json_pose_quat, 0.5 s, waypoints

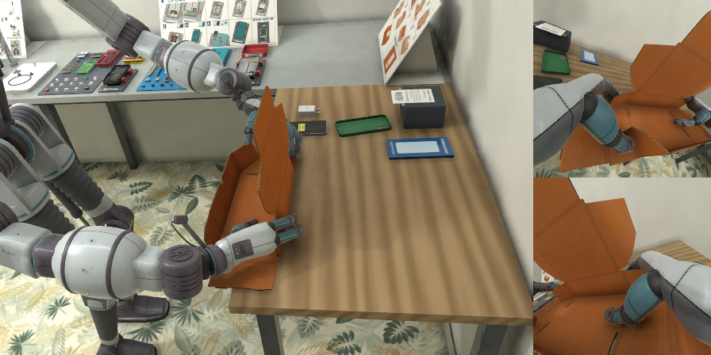R 625 -218 770, 25 83 -50, 95 -12 27, 75, tips 34 14 153, 30 110 154, 6 110 154. L 600 49 789, -7 -82 -56, -100 9 -1, 98, tips 20 -8 153, 29 -125 151, 6 -128 150. Base. Camera 747 -985 1531, -12 77 -62, 99 6 -11
{"right": {"position": [0.625, -0.218, 0.770], "rotation": [0.230, -0.603, -0.624, -0.442], "gripper": 0.075, "thumb": [0.034, 0.014, 0.153], "index": [0.030, 0.110, 0.154], "middle": [0.006, 0.110, 0.154]}, "left": {"position": [0.600, 0.049, 0.789], "rotation": [0.343, 0.596, -0.654, 0.317], "gripper": 0.098, "thumb": [0.020, -0.008, 0.153], "index": [0.029, -0.125, 0.151], "middle": [0.006, -0.128, 0.150]}, "base": [0.000, 0.000, 0.000]}

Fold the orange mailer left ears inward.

{"right": {"position": [0.625, -0.217, 0.763], "rotation": [0.220, -0.602, -0.627, -0.443], "gripper": 0.091, "thumb": [0.017, -0.001, 0.152], "index": [0.030, 0.111, 0.154], "middle": [0.006, 0.111, 0.154]}, "left": {"position": [0.602, 0.043, 0.792], "rotation": [0.343, 0.593, -0.660, 0.308], "gripper": 0.025, "thumb": [0.023, -0.034, 0.150], "index": [0.030, -0.089, 0.153], "middle": [0.006, -0.095, 0.153]}}
